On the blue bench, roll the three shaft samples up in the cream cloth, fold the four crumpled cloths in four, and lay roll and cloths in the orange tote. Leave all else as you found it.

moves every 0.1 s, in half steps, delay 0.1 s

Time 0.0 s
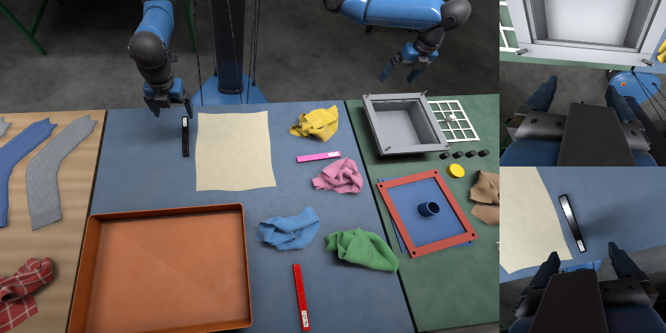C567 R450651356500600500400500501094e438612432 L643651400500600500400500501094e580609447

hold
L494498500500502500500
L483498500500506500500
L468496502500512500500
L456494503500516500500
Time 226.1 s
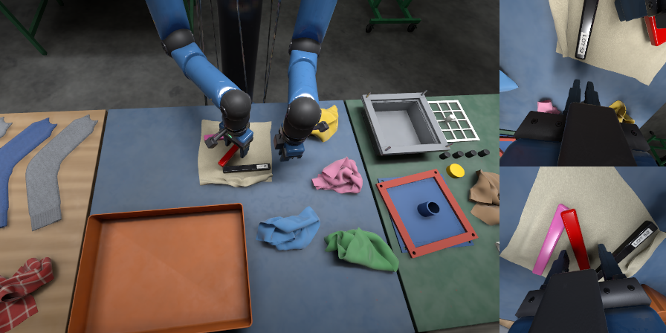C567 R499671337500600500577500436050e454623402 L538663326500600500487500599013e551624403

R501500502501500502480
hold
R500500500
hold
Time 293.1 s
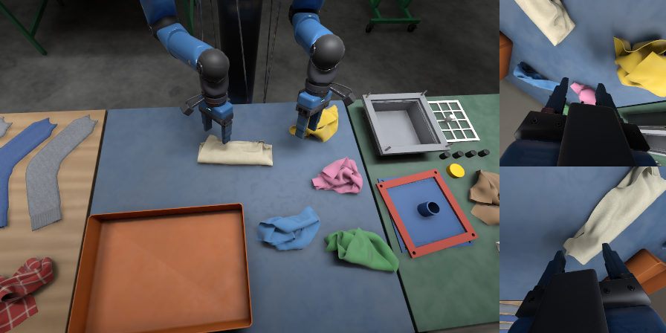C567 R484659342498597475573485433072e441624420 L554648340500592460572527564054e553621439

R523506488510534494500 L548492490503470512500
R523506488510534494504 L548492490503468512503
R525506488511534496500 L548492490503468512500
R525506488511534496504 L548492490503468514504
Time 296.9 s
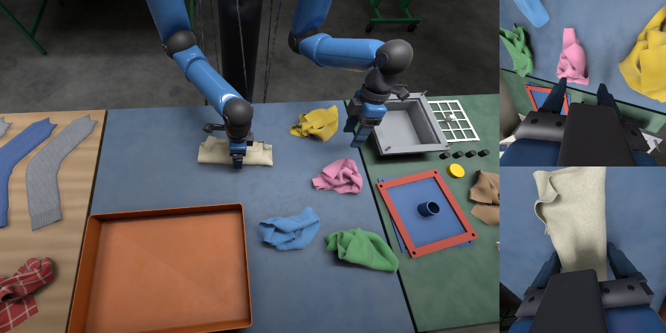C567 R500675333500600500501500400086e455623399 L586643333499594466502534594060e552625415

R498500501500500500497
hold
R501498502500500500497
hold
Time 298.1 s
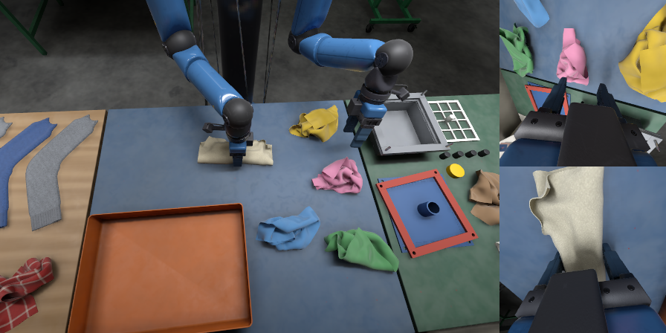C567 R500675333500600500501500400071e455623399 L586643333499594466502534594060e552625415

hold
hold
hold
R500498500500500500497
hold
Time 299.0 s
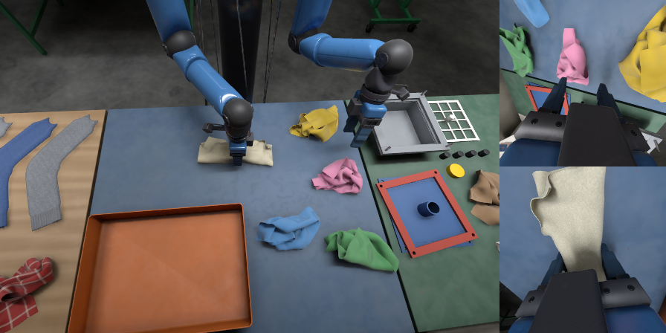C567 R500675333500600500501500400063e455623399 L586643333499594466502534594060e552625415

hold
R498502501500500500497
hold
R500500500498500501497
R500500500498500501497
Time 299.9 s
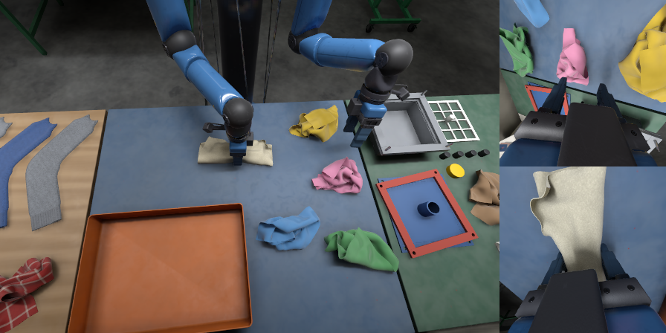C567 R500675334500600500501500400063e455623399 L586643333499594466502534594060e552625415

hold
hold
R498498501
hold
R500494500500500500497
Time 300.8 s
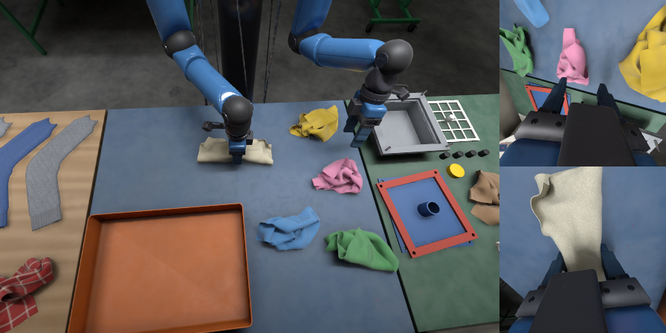C567 R500673334500600500501500400063e455623400 L586643333499594466502534594060e552625415

R492492501500500500497
R494496500500500500497 L500500500
R496498500
R498498501500500500497
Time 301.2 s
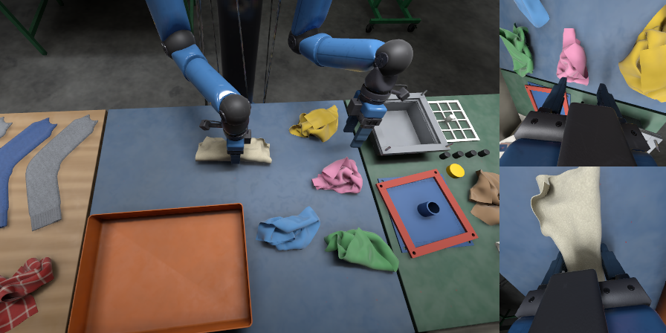C567 R498672334500600500501500400063e455623400 L586643333499594466502534594060e552625415

R500498500500500500497
R500498500500500500497
R500498500500500500497
R500498500500500500497
R496498500500502500497
R491496499500504500497
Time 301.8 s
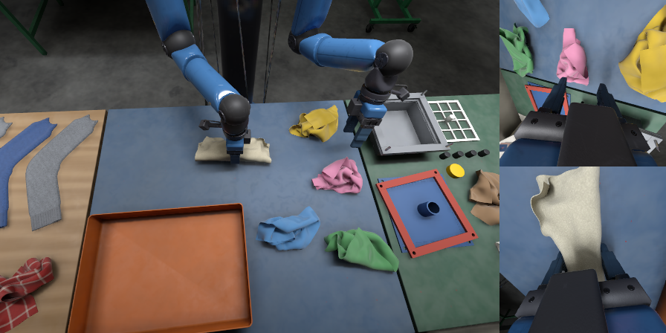C567 R498672334500600500501500400063e455623400 L586643333499594466502534594060e552625415

R485492500500506500497
R478490498500508500497
R469490497500512500500
R462490498500514500497
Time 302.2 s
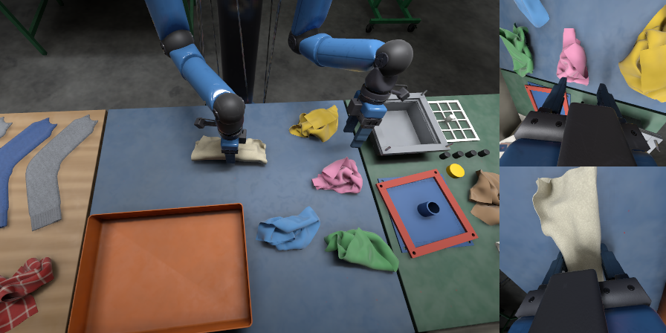C567 R494670333500600500496500400062e453623401 L586643333499594466502534594060e552625415

R459492499501518502500
R456494498501522502497
R454496497500522500497
R454498499500522500497
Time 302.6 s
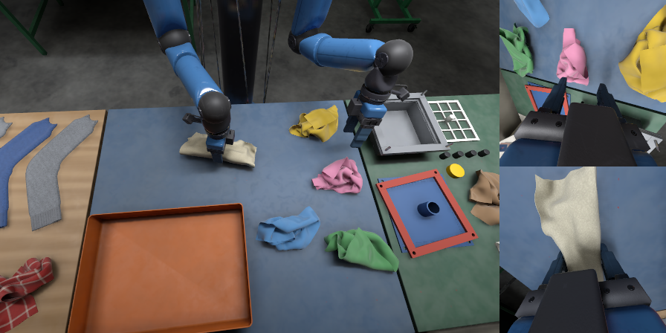C567 R485669333500600500481500402061e451624403 L586643333499594466502534594060e552625415

R456500498500522500497
R455500496498522501497
R456498498499522503497
R456498498501522502497
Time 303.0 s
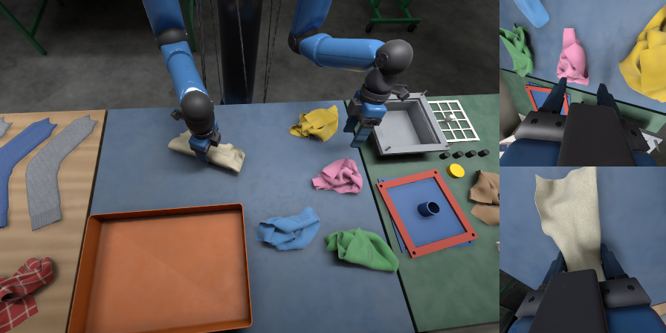C567 R475669332500600500465500406061e448624406 L586643333499594466502534594060e552625415

R456498498500522500500
R456500498500522500500
R456500498500524500497
R456500498500524500497
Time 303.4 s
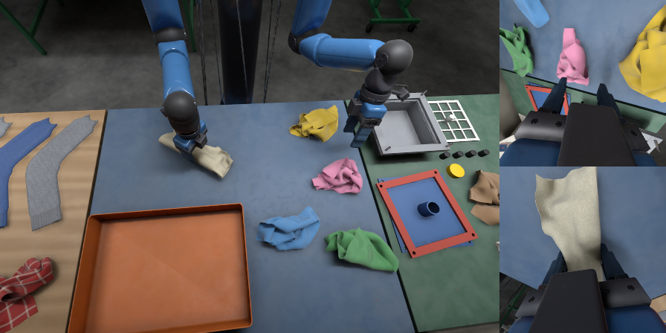C567 R464669332500600500447500415061e447624408 L586643333499594466502534594060e552625415

R456498498500522500497
R456498498501522502497
R456498498499522503500
R456500498498522501497
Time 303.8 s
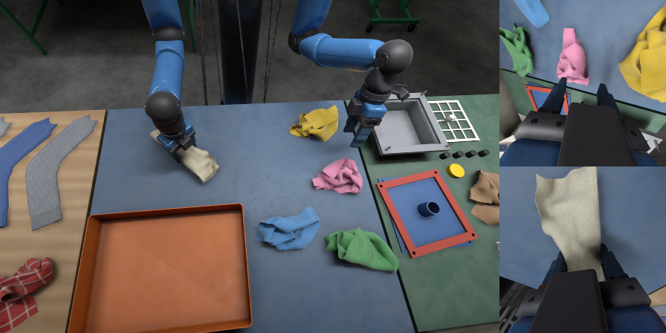C567 R456669331500600500435500424061e446625409 L586643333499594466502534594060e552625415

R456500498500522500497
R456498498500522500497
R455498496500522500497
R455498496501522502497
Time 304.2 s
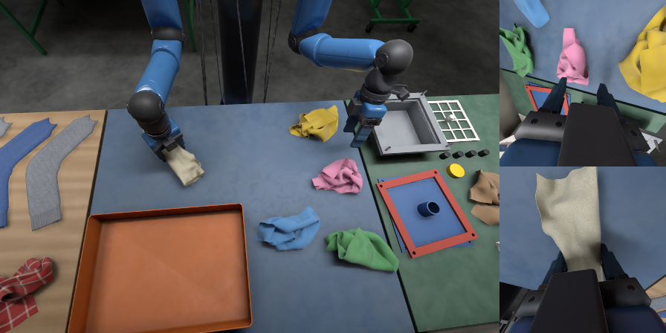C567 R445669331500600500422500438061e445625409 L586643333499594466502534594060e552625415

R456498498501522502497
R456500498500522500497
R456500498500522500497
R454498499500522500497
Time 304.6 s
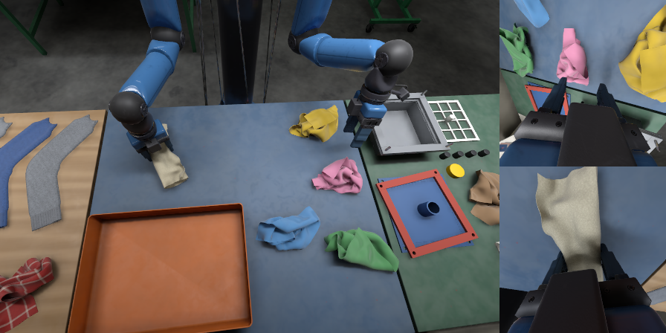C567 R435669330500600500412500452061e445624408 L586643333499594466502534594060e552625415

R454498499500522500497
R456500498501522502497
R456500498501524502497
R456498498498522501497
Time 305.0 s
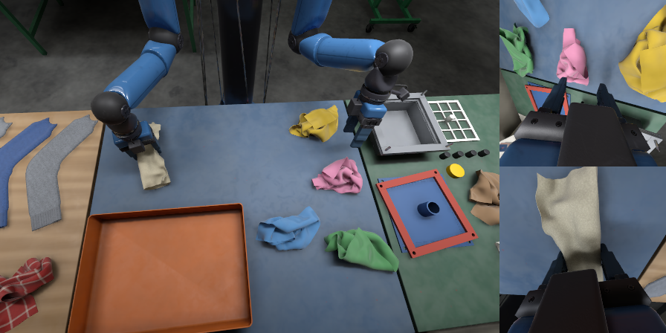C567 R426669330500600500406500465061e444624407 L586643333499594466502534594060e552625415

R456498498498522501497
R456500498500522500497
R458504497501520502497
R462506498501516502497
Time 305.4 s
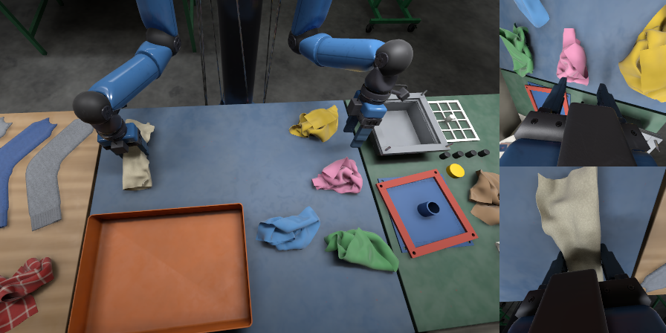C567 R416669329500600500402500482061e442624404 L586643333499594466502534594060e552625415

R470508499500512500497
R477510501500508500497
R484510502500506500497
R490506502500504500497
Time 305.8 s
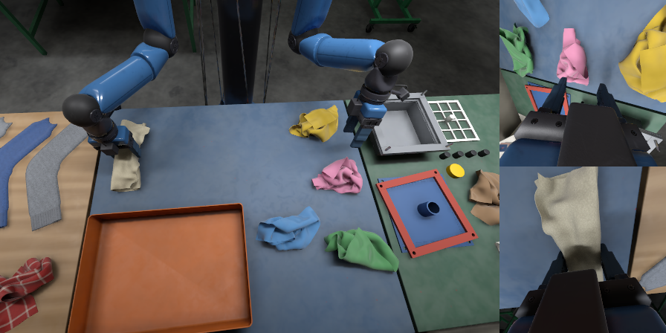C567 R410671329500600500400500490061e441624402 L586643333499594466502534594060e552625415

R496502500500502500497
R500502500501500502497
R500504500499500503497
R500506500498500501497
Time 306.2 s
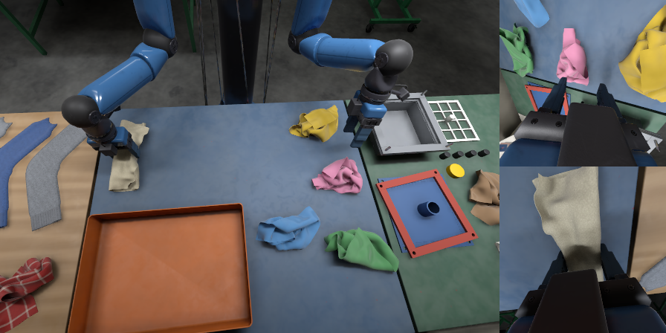C567 R409672329499600500400499491061e440624402 L586643333499594466502534594060e552625415

R500508500500500500497
R500510500500500500497
R500510500
R501510502
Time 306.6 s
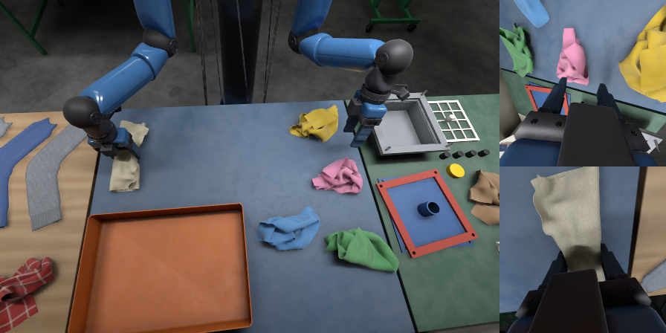C567 R409673329500600500400500491062e440624402 L586643333499594466502534594060e552625415

R501510502
hold
hold
hold
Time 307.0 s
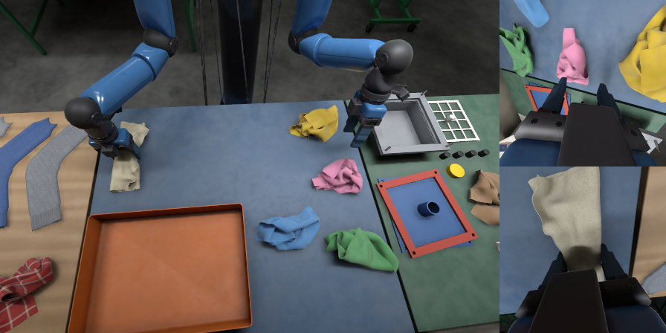C567 R409674329500600499400500492062e441624403 L586643333499594466502534594060e552625415

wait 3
R501504502502500499510
R501502502502500499522
hold
R500502500
hold
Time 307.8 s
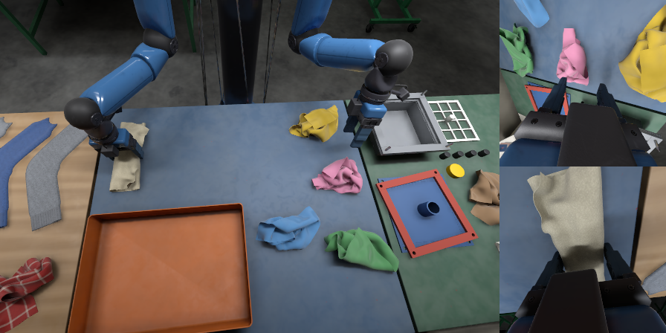C567 R409675329500600500400500492083e440624402 L586643333499594466502534594060e552625415

R500498500498500501510
hold
hold
hold
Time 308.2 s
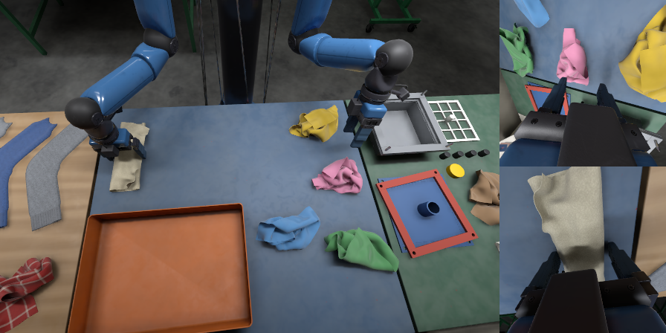C567 R409675329500600499400500492094e441624403 L586643333499594466502534594060e552625415

hold
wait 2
R500490500
R500478500
R500462500
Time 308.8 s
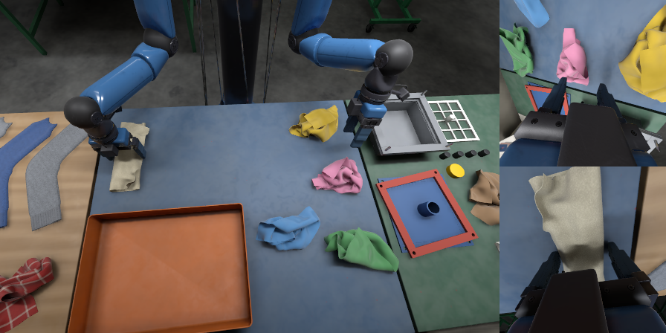C567 R409673329500600499400500492094e441624403 L586643333499594466502534594060e552625415

R505450502500500500495
R529448503498504494500
R558454505496510489487
R578468507493514488500
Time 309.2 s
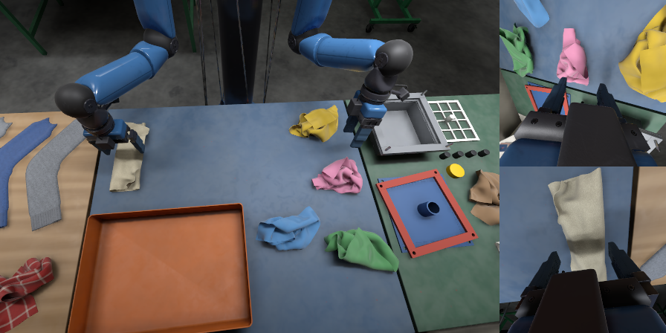C567 R414663330503600498400502494094e441624403 L586643333499594466502534594060e552625415

R588484510490516487480
R592490509489516483500
R592490509491514482492
R592492509491514482500
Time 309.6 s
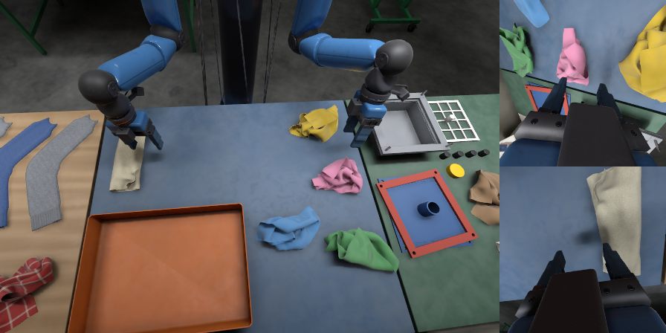C567 R433659332512599490401513505067e444625410 L586643333499594466502534594060e552625415

R594492508491516482494
R594492510491514484500
R592494515493510483497
R591498522497502482500
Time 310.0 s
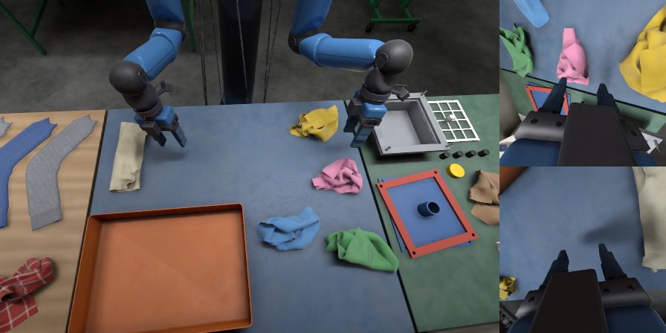C567 R453657334522596482404525514056e446624419 L586643333499594466502534594060e552625415

R590500526500496483497
R589500529501494482500
R590500531501494482497
R590500531501492482500
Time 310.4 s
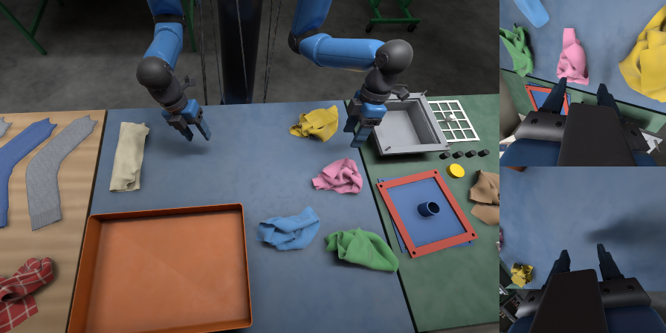C567 R475657340535592483408538512050e444624427 L586643333499594466502534594060e552625415

R590500531501492482497
R590502531504492483500
R590502531504492483497
R589500529501494482500
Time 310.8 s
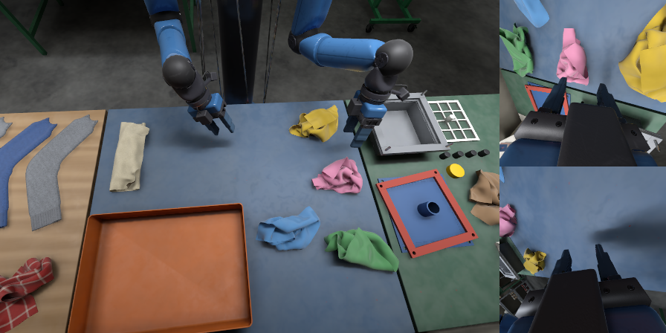C567 R492657346545588487412547508044e441623428 L586643333499594466502534594060e552625415

R589500529501494482497
R590500531501492482500
R590500531501492482497
R590498531503492481500
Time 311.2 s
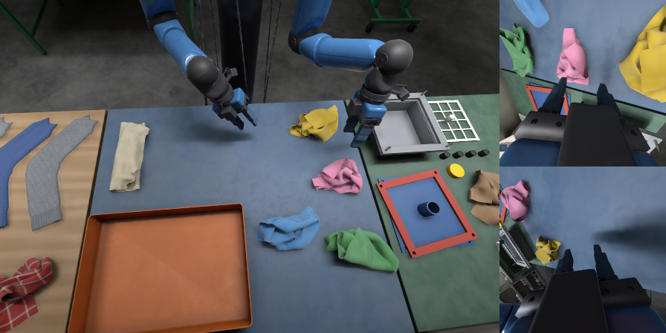C567 R512657353557582490418557504038e438624426 L586643333499594466502534594060e552625415

R590498531504492483497
R589498529502492484500
R589500529501494482497
R588500532501494482500
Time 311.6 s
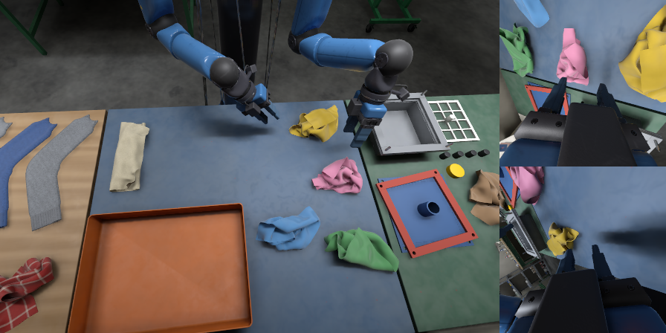C567 R531657360566575495425566501033e439624421 L586643333499594466502534594060e552625415

R585498530502492484500
R575498526503494486500
R562500520502496488497
R543500515501496491500
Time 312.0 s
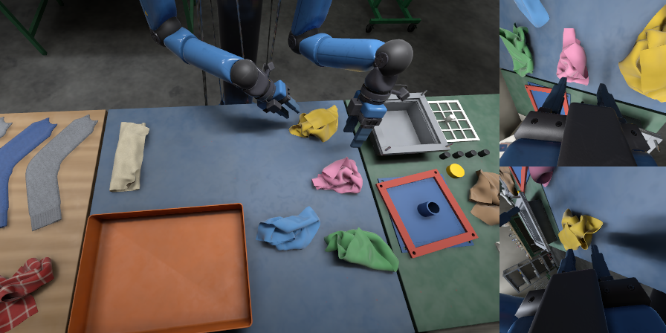C567 R549657366574567500433574500030e443625416 L586643333499594466502534594060e552625415

R527498509501496493500
R512500504
R504500500
hold
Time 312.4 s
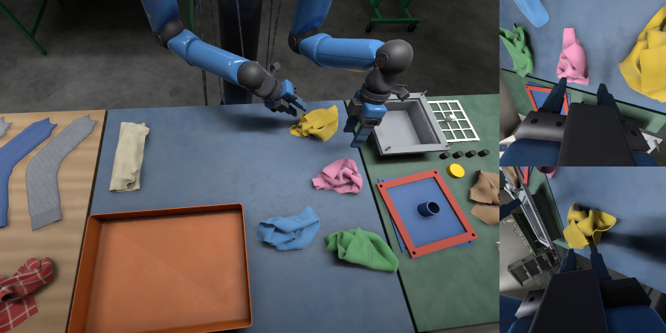C567 R554657368576564502436577499029e445625414 L586643333499594466502534594060e552625415

hold
R503502501
R504504500
R507508501
R510510503
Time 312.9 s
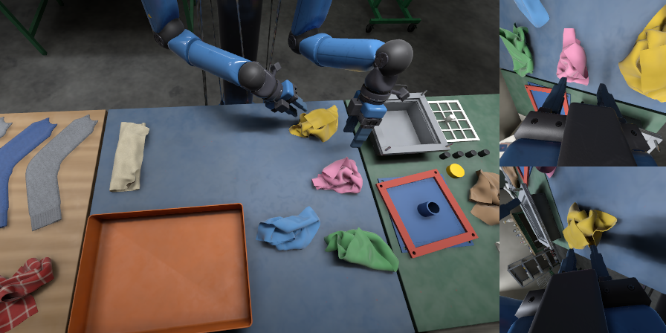C567 R554657368577564502436577499029e445625414 L586643333499594466502534594060e552625415

R512514504
R515518505
R517518504
R514518503
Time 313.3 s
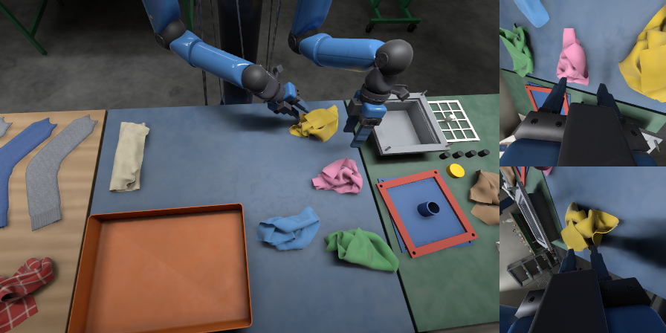C567 R557660368577564502436577499029e447625413 L586643333499594466502534594060e552625415

R513518501
R515520500499500498500
R520516501500500494500
R522510500501500491500
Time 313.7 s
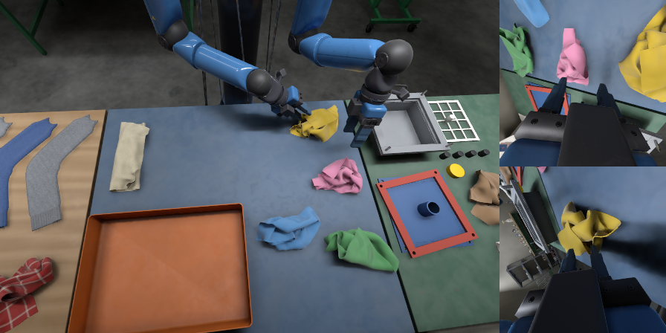C567 R560664369577564502436577498029e449625412 L586643333499594466502534594060e552625415

R520506501499500492500
R517504500499500492500
R513502499500500494500
R508500499
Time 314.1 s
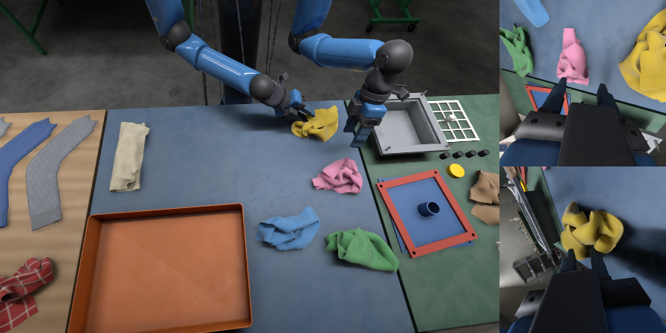C567 R565666369581559502441581498030e450624411 L586643333499594466502534594060e552625415

R503500501
hold
hold
hold
R502502499501500497500
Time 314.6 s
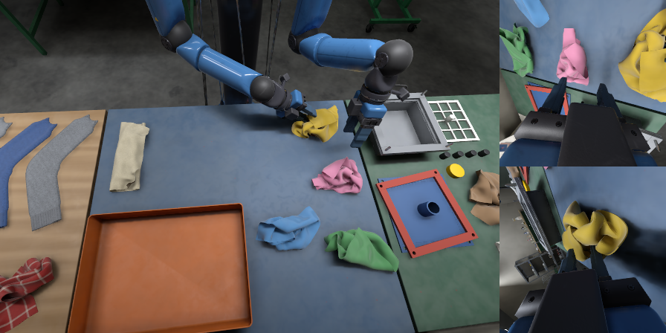C567 R566666369581558502442582498030e451624410 L586643333499594466502534594060e552625415

R504502500500500496500
R509504501500500494500
R513504499500500494500
R511504500500500496500
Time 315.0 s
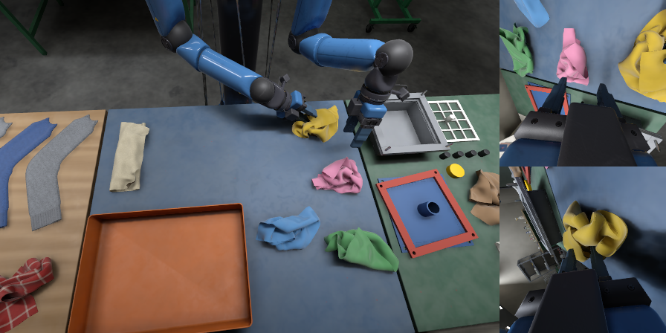C567 R567667369583555502445583498029e451624410 L586643333499594466502534594060e552625415

R506502500500500496500
hold
hold
hold
